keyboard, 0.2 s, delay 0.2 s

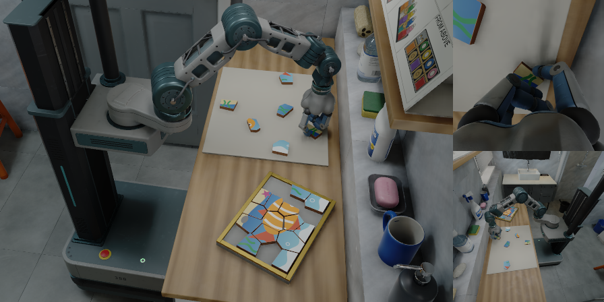R 301 1018 1130, 0 100 0, 65 0 -76, 0, tips 0 22 127, 24 0 159, 0 -18 94, -24 0 159. Base. Camera 1047, 1 71 71, 100 -2 0

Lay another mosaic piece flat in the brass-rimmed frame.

> a1 r14 s2 q1
